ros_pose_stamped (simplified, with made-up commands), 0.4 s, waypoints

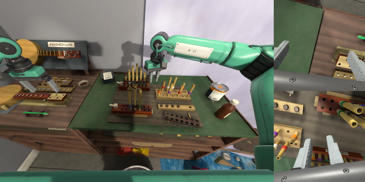R 582 -100 1185, 0 1 -100, -31 95 1, 28. L 481 467 1201, 0 0 -100, 0 100 0, 110. Base. Camera 137 1 1523, 72 0 -70, -1 -100 0
right_pose: {position: {x: 0.5823, y: -0.1000, z: 1.1850}, orientation: {x: -0.157, y: 0.988, z: 0.006, w: 0.001}}
right_gripper: {position: 0.0275}
left_pose: {position: {x: 0.4809, y: 0.4673, z: 1.2006}, orientation: {x: 0.000, y: -1.000, z: 0.000, w: 0.001}}
left_gripper: {position: 0.1100}
base: {forward: 0.0000, left: 0.0000, turn_left: 0.000}

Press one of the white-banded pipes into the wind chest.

right_pose: {position: {x: 0.6525, y: -0.1772, z: 1.1760}, orientation: {x: 0.065, y: 0.998, z: 0.002, w: 0.004}}
left_pose: {position: {x: 0.4809, y: 0.4675, z: 1.2004}, orientation: {x: 0.000, y: -1.000, z: 0.000, w: 0.000}}
